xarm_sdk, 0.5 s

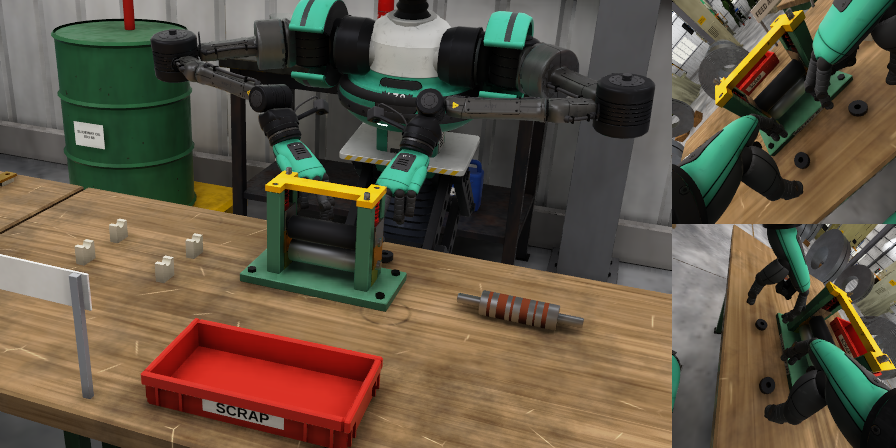R 423 -74 66, 0 1 -100, 55 83 1, 74, tips 15 4 124, 23 92 126, 6 94 125, -10 41 66, -22 39 59. L 423 78 69, -1 0 -100, -98 21 1, 73, tips 15 -4 124, 24 -90 126, 6 -94 125, -10 -40 66, -21 -39 59. Base. Camera 1677 408 637, -87 -30 -40, -34 94 3
right.set_servo_cartesian([422.5, -74.0, 65.9, 179.6, -0.3, 146.5])
right.set_gripper_position(654)
right.move_thumb(15.4, 4.1, 124.4)
right.move_index(23.5, 92.1, 125.7)
right.move_middle(6.0, 93.8, 125.1)
right.move_ring(-9.7, 40.6, 65.6)
right.move_little(-21.5, 39.3, 59.4)
left.set_servo_cartesian([422.9, 78.4, 68.9, 179.4, -0.2, -101.9])
left.set_gripper_position(644)
left.move_thumb(14.9, -4.1, 124.4)
left.move_index(23.9, -90.2, 125.6)
left.move_middle(5.9, -93.6, 125.2)
left.move_ring(-10.2, -40.4, 66.2)
left.move_little(-21.3, -38.8, 59.4)
base.move(0.0, 0.0, 0.0)

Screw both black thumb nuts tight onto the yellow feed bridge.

right.set_servo_cartesian([424.2, -72.4, 60.0, 179.6, -0.3, 146.5])
right.set_gripper_position(396)
right.move_thumb(15.4, 17.4, 124.4)
right.move_index(23.5, 78.1, 125.6)
right.move_middle(5.9, 77.4, 125.2)
right.move_little(-21.3, 39.4, 59.4)
left.set_servo_cartesian([424.8, 77.3, 60.0, 179.4, -0.2, -101.9])
left.set_gripper_position(392)
left.move_thumb(14.9, -16.5, 124.4)
left.move_index(23.9, -75.5, 125.6)
left.move_middle(5.9, -77.1, 125.3)
left.move_ring(-10.2, -40.4, 66.4)
left.move_little(-21.0, -38.8, 59.4)
